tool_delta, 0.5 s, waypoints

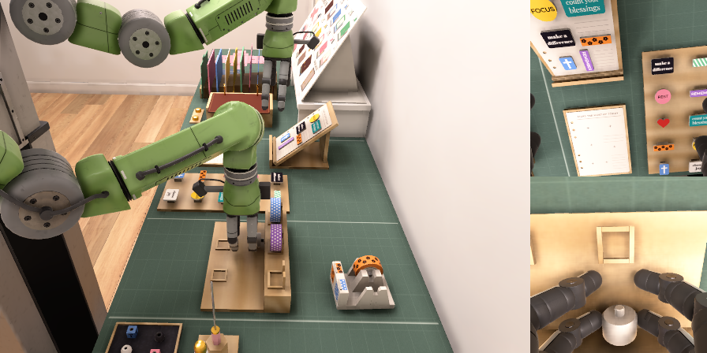R -32 558 598, 3 100 0, 0 0 100, 24, tips 18 -20 147, 18 20 147, -18 22 147, -18 -21 147. L 35 372 909, 0 100 0, -13 0 -99, 126, tips 18 74 147, 18 -74 147, -18 -74 147, -18 74 147. Base. Camera 1386, 1 56 83, 100 -2 0

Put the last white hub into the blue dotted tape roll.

R498500501500499500514t500493500i500507500m500505499r500494500 L499500500 B500500500
